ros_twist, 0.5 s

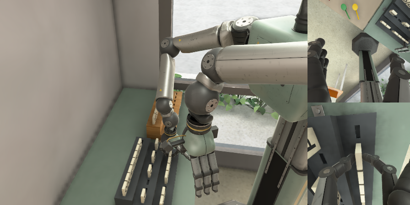R 382 -256 839, -1 -1 -100, -87 49 0, 11, tips 0 -15 145, 23 102 129, 0 14 146, -23 102 129. L 478 164 1250, 0 0 -100, 0 -100 0, 126, tips 0 76 145, 23 -74 147, 0 -74 147, -23 -74 147. Base. Camera 712 567 1796, -24 -78 -58, -95 31 -2

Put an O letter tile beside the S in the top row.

right_twist: {linear: {x: 0.000, y: -0.001, z: 0.012}, angular: {x: 0.00, y: 0.00, z: 0.00}}
right_gripper: {position: 0.000}
right_thumb: {thumb_x: 0.000, thumb_y: 0.025, thumb_z: -0.011}
right_index: {index_x: 0.000, index_y: -0.012, index_z: 0.010}
right_middle: {middle_x: 0.000, middle_y: -0.039, middle_z: -0.019}
right_ring: {ring_x: 0.000, ring_y: -0.012, ring_z: 0.010}
left_twist: {linear: {x: 0.000, y: 0.000, z: 0.000}, angular: {x: 0.00, y: 0.00, z: 0.00}}
left_gripper: {position: 0.126}
left_thumb: {thumb_x: 0.000, thumb_y: 0.000, thumb_z: 0.000}
left_index: {index_x: 0.000, index_y: 0.000, index_z: 0.000}
left_middle: {middle_x: 0.000, middle_y: 0.000, middle_z: 0.000}
left_ring: {ring_x: 0.000, ring_y: 0.000, ring_z: 0.000}
cmd_vel: {linear: {x: 0.000, y: 0.000}, angular: {z: 0.000}}
